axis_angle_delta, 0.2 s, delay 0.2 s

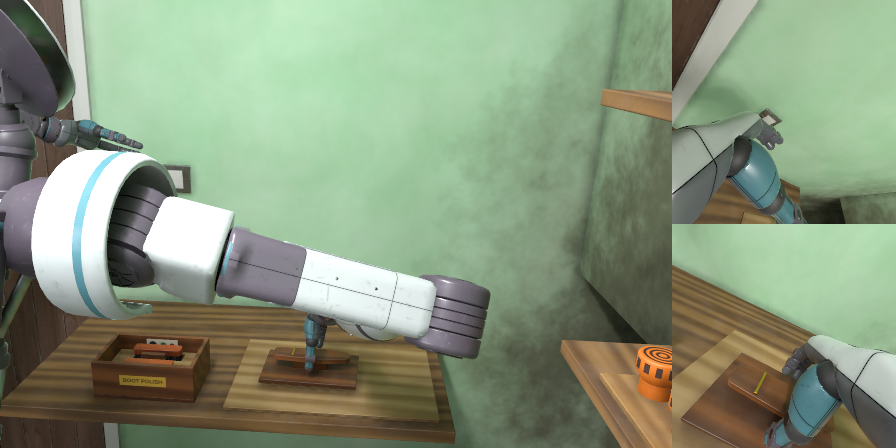R 613 -360 73, 2 15 -99, 100 9 3, 89, tips 21 3 153, 30 112 155, 6 114 154. L 708 157 558, 15 -97 -20, -92 -21 34, 119, tips 21 13 152, 30 -130 154, 6 -130 154. Camera -679 -621 811, 94 15 -29, 17 -98 3

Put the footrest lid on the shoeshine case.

right position: 0.0 0.0 -0.3; gripper: 5.7; thumb: 0.0 1.7 0.0; index: 0.0 -1.8 0.0; middle: -0.1 -1.8 0.0
left position: 0.0 0.0 0.0
